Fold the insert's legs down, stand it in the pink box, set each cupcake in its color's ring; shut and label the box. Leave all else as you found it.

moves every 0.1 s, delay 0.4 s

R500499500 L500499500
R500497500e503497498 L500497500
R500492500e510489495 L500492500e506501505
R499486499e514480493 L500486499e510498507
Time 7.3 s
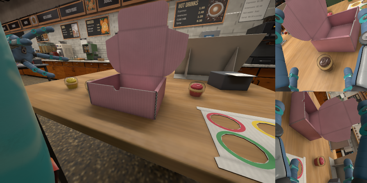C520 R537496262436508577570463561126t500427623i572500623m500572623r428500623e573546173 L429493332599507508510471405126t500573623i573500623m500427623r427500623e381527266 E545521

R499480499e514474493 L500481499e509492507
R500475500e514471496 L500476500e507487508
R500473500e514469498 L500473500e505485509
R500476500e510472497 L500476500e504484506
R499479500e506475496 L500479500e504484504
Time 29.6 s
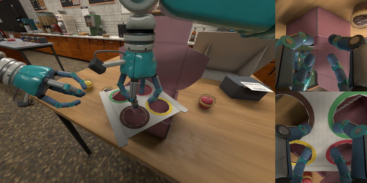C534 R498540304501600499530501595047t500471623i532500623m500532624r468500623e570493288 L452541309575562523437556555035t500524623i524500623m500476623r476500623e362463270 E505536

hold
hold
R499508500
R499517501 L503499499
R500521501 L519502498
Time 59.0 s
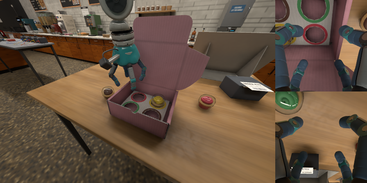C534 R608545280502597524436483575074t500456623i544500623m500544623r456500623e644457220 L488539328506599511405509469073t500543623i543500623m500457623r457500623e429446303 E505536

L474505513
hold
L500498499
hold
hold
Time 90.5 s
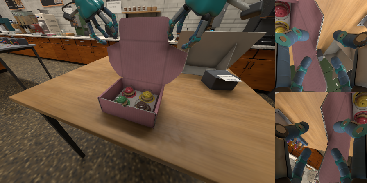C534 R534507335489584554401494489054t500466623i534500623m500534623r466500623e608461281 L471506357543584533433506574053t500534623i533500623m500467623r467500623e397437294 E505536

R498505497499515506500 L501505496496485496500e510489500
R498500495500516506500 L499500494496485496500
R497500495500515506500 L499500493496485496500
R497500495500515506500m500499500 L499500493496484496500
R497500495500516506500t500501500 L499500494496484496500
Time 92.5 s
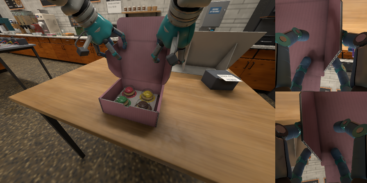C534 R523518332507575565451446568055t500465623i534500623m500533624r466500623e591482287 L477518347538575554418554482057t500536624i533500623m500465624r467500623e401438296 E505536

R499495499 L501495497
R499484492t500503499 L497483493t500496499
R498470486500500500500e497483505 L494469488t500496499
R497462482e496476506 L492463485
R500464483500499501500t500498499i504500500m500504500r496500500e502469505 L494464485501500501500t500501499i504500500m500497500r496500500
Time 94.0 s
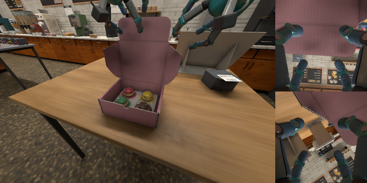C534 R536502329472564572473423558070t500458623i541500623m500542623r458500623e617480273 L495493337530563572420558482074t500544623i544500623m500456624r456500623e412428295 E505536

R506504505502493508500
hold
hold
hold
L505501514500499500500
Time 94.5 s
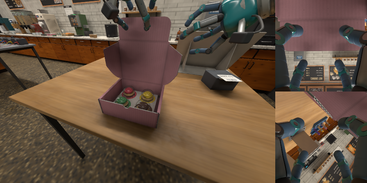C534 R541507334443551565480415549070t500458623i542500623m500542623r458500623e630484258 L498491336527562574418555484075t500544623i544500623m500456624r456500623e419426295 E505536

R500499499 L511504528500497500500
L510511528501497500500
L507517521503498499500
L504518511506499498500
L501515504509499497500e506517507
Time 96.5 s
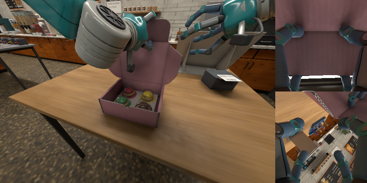C534 R541506334442550564480415548070t500458623i542500623m500542623r458500623e630484257 L501502344531499595433571523077t500544623i543500623m500454623r454500623e430455305 E505536

L498518495r505500501
L498517497
L498513497
L497494496497500502500r505500500e498492500
L495473494494501502500t500499500i498500500r504500500e489472499
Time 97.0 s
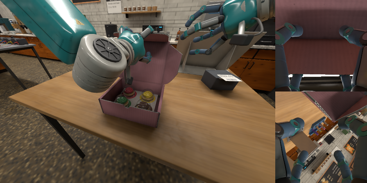C534 R541507334442550564480415548070t500458623i542500623m500542623r458500623e630483257 L499511339532498595434571523075t500544623i544500623m500455623r455500623e432462306 E505536

L489467491491505499500i499500500m500502499r502500499e474464497
L483474487488509496500i498500500m500502499r503500499e461467494
L479477486487511494500i499500500m500499500r499500500e453469490
L478480487487512494500t500499500i499500500m500501500r500500501e449471485
L475483496487512495500m500499500r499500500e444472478
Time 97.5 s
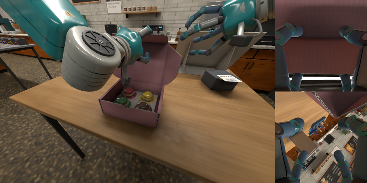C534 R541507334442550564480415548070t500458623i542500623m500542623r458500623e630483257 L498510337532502595433571521073t500544623i544500623m500457624r458500623e430460306 E505535

L472485506486511497500e442474471
L471489514485511498500e445479467
L472493518485511497500e453486467
L474495521485511497500
L476498523485511498500
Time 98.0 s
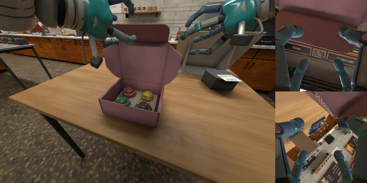C534 R541507334442550564480415548070t500458623i542500623m500542623r458500623e630483257 L486498332553522582445582514071t500543623i543500623m500458623r458500623e404443299 E505536

L478500525485511498500
L481503526484511498500
L484506526484511498500
L487509525485511497500
L491511522485511497500
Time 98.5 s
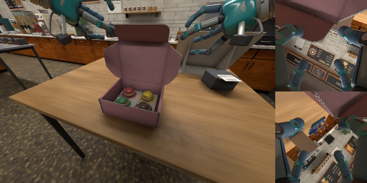C534 R541507334442550564480415548070t500458623i542500623m500542623r458500623e630483257 L472495343569539561451587500071t500543623i543500623m500458623r458500623e381437283 E505536

L494512519485511498500
L498513516485511497500
L501514513486510497500
L501508507491506499500
L500501501497502500500
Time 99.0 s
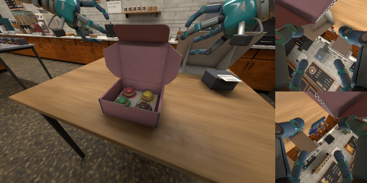C534 R541507334442550564480415548070t500458623i542500623m500542623r458500623e630483257 L464500356581549532454587484071t500543623i543500623m500458623r458500623e378448285 E505536

L500498498
hold
hold
hold
R488505503501496500500 L514506496501501500500
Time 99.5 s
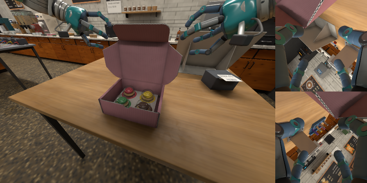C534 R541507334442550564480415548070t500458623i542500623m500542623r458500623e630483257 L464505360586550513454585475071t500543623i543500623m500458623r458500623e387455293 E505536

R477510506502493500500 L525512492502502499500
R476510505502495499500 L522510488502502499500
R479506500501497499500 L514504484
R481501494 L509500480501500500500
R483499492501499500500 L508499480
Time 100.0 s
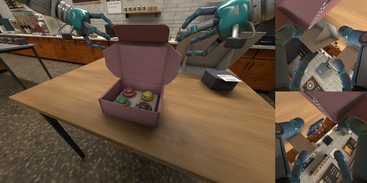C534 R538509335440549562478414546070t500458623i542500623m500542623r458500623e629484259 L469507359586550513454586477071t500543623i543500623m500458623r458500623e388456294 E505536

R483500493 L511499482501501500500
R483501494501498500500 L512500483502502499500
R486503487506493499500 L506504480505507498500
R488507480510488498500t500501501 L499508476509512496500t500498500
R490511477512487497500 L495511475511514495500
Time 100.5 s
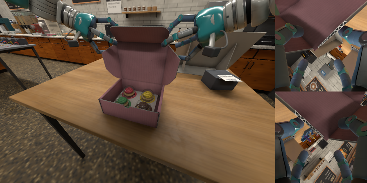C534 R527511335437549560475414544070t500458623i542500623m500542623r458500623e622489265 L476510351586549513454586479072t500543623i543500623m500458623r458500623e387456293 E505536

R491513477513486497500 L494513476511514495500t500499501
R492514478512486498500 L495514477511514495500t500499501
R493515479512486498500 L495515478512515495500
R493516479512486497500 L495516479512515495500
R494517480512486496500 L495518480512514496500
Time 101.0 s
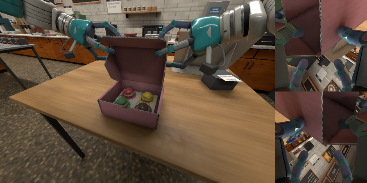C534 R521514327430544556466410528070t500458623i542500623m500542623r458500623e622493264 L476513341589545506455589497071t500542623i543500623m500458623r458500623e382462291 E505536

R494518482512487494500t500499500 L495519482512513498500t500501500
R495518484511488493500 L495518483512512500500
R497517485509491489500 L495518485513510504500
R498516486507494485500t500499500 L495517486515507507500
R499515486507496484500 L494516487515505509500
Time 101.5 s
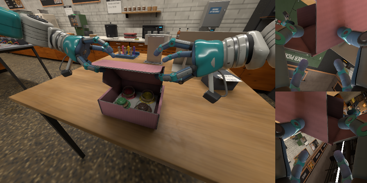C534 R517524314419538545455411495069t500458623i542500623m500542623r458500623e625493260 L472523329592539490466589531070t500541623i543500623m500458623r458500623e377473287 E505536

R499516487508497484500 L493516488515504509500
R499519488510498486500 L495518490516503506500
R499519491511499489500 L496519491516501502500m500502500
R499511494507500494500 L497512494510500501500
Lm500503500
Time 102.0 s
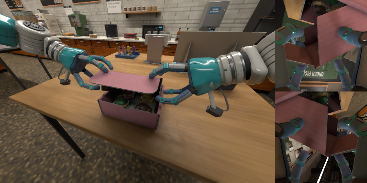C534 R516534307424551540437427474071t500457623i542500623m500542623r458500623e623491263 L469533321585552489463573557072t500542623i543500623m500456623r458500623e375473285 E505536

R500499500m500498499
R500499500500500500500
R500497500 L499497501m500504500
R505487502 L498487505
R511476503 L494476509
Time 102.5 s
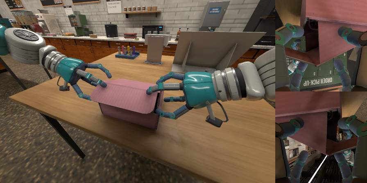C534 R515540304431556546428440465072t500457623i542500623m500543624r458500623e621497262 L467539318583556497461560570072t500542623i543500623m500456623r458500623e373474283 E505536

R522473498 L481472511m500501500
R531477494t500501500i498500500m500499500r502500500 L472473509500499500500t500502500i501500500m500498500r498500500
R533490508499503498500i500500501m500500501r501500500 L484472500499493502500m500497500
R530502523498505498500i500500501e509476495 L501471491497488504500
R519505520499504499500i501500500r499500500 L505481492497492503500e503468499
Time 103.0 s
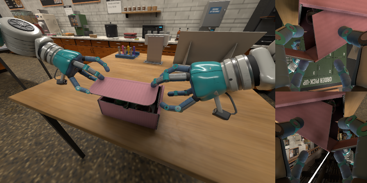C534 R519534305431556546428440465071t500457623i542500623m500542623r458500623e623492262 L465533321582556497461560570069t500542623i543500623m500459623r458500623e372471282 E505536

L502493497499497501500e506476503
Le508482505
Le509483506
Le511484507
Le510484506
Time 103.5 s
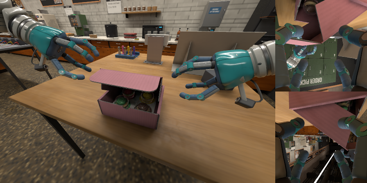C534 R533531310434558548426440470070t500458623i542500624m500542623r459500623e631479257 L460521321580560505451560563073t500544623i543500623m500457623r457500623e368457277 E505536

R500499500 Le511485506
Le510486505
L500499499500501501500e512486506
L500499499e512485506
Le512486505
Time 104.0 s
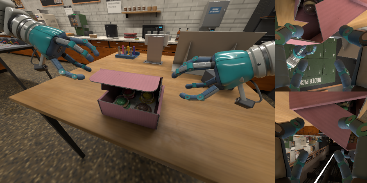C534 R533532311434558549425441470070t500458623i542500623m500542624r458500623e631479257 L460521321580560506451560563074t500544623i543500623m500457623r457500623e373447280 E505536

Le513486505
Li501500500m500499500e514485505
R505500511499502499500 L503491497499495501500e511481500
R511504530498505498500 L508482492498488504500
R512506543498507498500 L511477489497485506500
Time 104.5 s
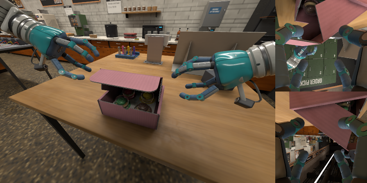C534 R533532311434558549425441470070t500458623i542500623m500542624r458500623e631479257 L460521321580560505451560563074t500544623i543500623m500457623r457500623e379439283 E505536

R508506547498507497500 L513479490496484506500
R503506548498506497500 L515483492496484506500
R499507549498507498500 L515486493496484506500
R496508548498507498500 L516488493496484506500
R492510546498507497500 L517490493496484506500
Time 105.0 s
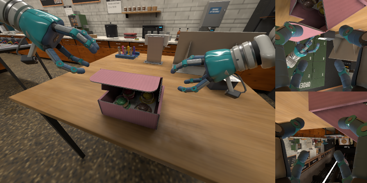C534 R537534325440561552422442478070t500458623i542500623m500542624r458500623e628477261 L464514318574565516437559551074t500544623i544500623m500456623r457500623e384428281 E505536

R488514544498508497500 L517493495497484506500
R484519541498508497500 L517495496497484506500
R481526532498509496500 L518497496496484505500
R479533521498510496500 L518498496496484505500
R484527511498507498500 L518499496496483506500
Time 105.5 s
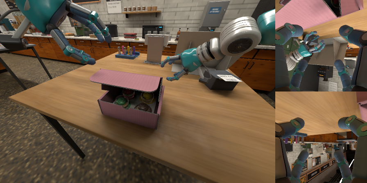C534 R536540352450566556417445490070t500458623i542500623m500542624r458500623e613474276 L472508315558575531419553524074t500544623i544500623m500456623r457500623e390420279 E505536

R493511503499503499500 L518499496497484506500
L518500495497484506500
L517501496496484506500
L517501496496484506500
L516500496496484506500
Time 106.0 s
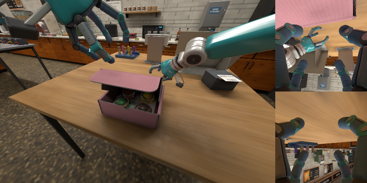C534 R527554365462571560414450504070t500458623i542500623m500542624r458500623e593485285 L481508314537584540410544493074t500544623i544500623m500456623r457500623e405417285 E505536

L512500496497488504500
hold
hold
R498499499 L499501499
R496501495500501500500 L497514495502501500500
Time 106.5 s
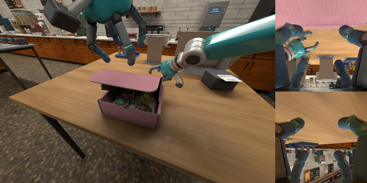C534 R527555365462571560414450504070t500458623i542500623m500542624r458500623e592486286 L490509312515590542413532463074t500544623i544500623m500456623r457500623e427413287 E505536

R494503491 L494528492504502499500e508515511
R492504490500502500500 L494529493504502499500
R492504491 L497523496504501499500
R495502494 L498519497505500498500
L499517497507500497500
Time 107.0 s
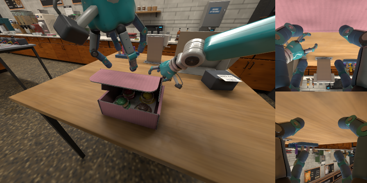C534 R526555364463571560414450505070t500458623i542500623m500542624r458500623e592486286 L489514311514589543413532462074t500544623i544500623m500456623r457500623e431414288 E505536

R499498499 L500516500508500497500
L502515504508500497500
L503513508506500498500
L504512511504500499500e506514506
L505511513i500500501e507512504
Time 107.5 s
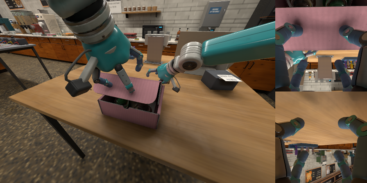C534 R523557361464571561414450506070t500458623i542500623m500542624r458500623e592490285 L488525309517584551414538467074t500544623i544500623m500456623r457500623e434425295 E505536

L505510513e504510504
Ri501500500 L503506508
hold
Li498500500
hold
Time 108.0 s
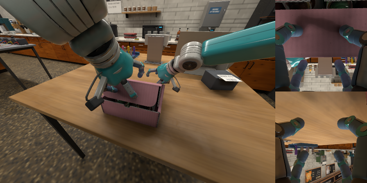C534 R523557361464571561413450506070t500458623i541500623m500542624r458500623e592490285 L490534314520579558415543470075t500544623i545500623m500456623r457500623e437435300 E505536

Ri502500500 L501500502
L502506504i497500500
Ri503500500 L502513506500501500500
L501515504
L499513501498500501500
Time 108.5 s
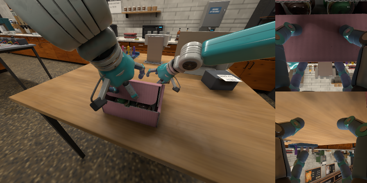C534 R523557361464571561413450506070t500458623i540500623m500542624r458500623e592490285 L490535315520579558415543470075t500544623i546500623m500456623r457500623e437436300 E505536

Ri503500499 L499509500492500503500
L500503501487500505500t500499500
L499501500486500505500e506484494
L498501496488500504500i497500500r502500501
Ri503500500 L497503490492500503500t500494500i492500499m500508500r508500500
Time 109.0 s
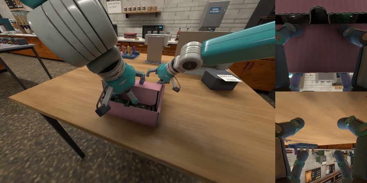C534 R523557361463571560413450506070t500458623i541500623m500542624r458500623e592490285 L491542317519581555414541470077t500545623i544500623m500454623r455500623e438442302 E505536

L495506485t500493499i490500498m500511499r511500499
L495511485t500493499i489500498m500513499r513500498
L496515488t500492499i489500499m500513499r513500499
Ri501500500 L498518492t500494499i492500499m500510499r510500499
L497521496t500507501i513500503m500493501r492500501
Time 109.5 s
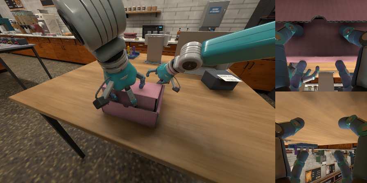C534 R523557361463571560414450506070t500458623i543500623m500542624r458500623e592490285 L490544314513591539412529463076t500543623i543500623m500454623r455500623e440437300 E505536

Ri501500500 L495518501t500509501i521500505m500488501r488500501
Li526500508m500487501r488500501
L499503501i507500501m500490501r494500501
Ri501500500 Li499500500r496500501
Li496500499
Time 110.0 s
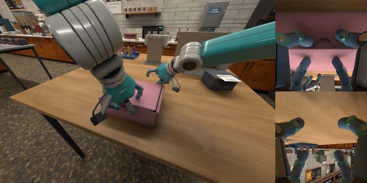C534 R523557361464571561414450506070t500458623i542500623m500542624r458500623e592490285 L488551310514591538412529463064t500539623i533500621m500462623r461500623e440443302 E505536

hold
R501496500i501500500 L499498500m500499500r501500500e501496499
R508484503 L496482498m500501500e497481495
R515469504e514475501 L491464496m500503500e489465490
R516462497i499500500e520471499 L484456498m500505500r502500500e480458487
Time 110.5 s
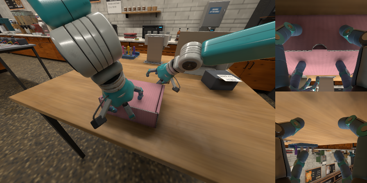C534 R523557361464571561414450506070t500458623i542500623m500542624r458500623e592490285 L488552310513591539412529463079t500544623i545500623m500451623r453500623e440446303 E505536

R513462488e523474495 L479460501e475462486
R510463483e523477492 L485477502e483478491
R509465482e522479491 L495492501
R506479488e512487495 Lr501500500
hold
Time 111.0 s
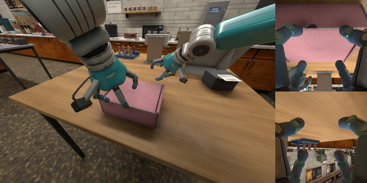C534 R529544361464571561414450506070t500458623i542500623m500542624r458500623e598481285 L483538309513591539412529463077t500544623i544500623m500454623r454500623e436433299 E505536

hold
hold
hold
hold
R500499499
